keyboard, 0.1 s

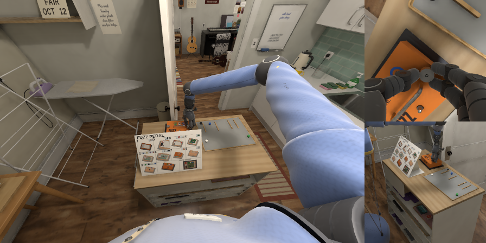R 50 787 695, 0 100 0, 59 0 -80, 17, tips 0 -21 175, 15 19 176, -15 17 177. Base. Camera 868, 0 73 68, 100 0 0

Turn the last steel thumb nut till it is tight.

> q9 x17 thumb 0 9 -4 index 0 -7 -3 middle 0 -7 -3
